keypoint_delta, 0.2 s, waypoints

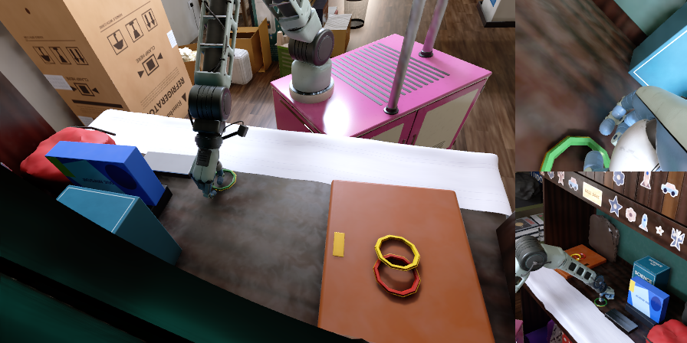R -186 522 426, 0 100 0, -34 0 -94, 12, tips 14 22 90, 15 57 91, 5 37 62, -8 34 55, -18 32 50. Camera 526, -11 74 67, 99 15 0

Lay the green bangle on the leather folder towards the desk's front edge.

R500504500501501505498501496t500499500i500500500m500500500r500500499l500500500
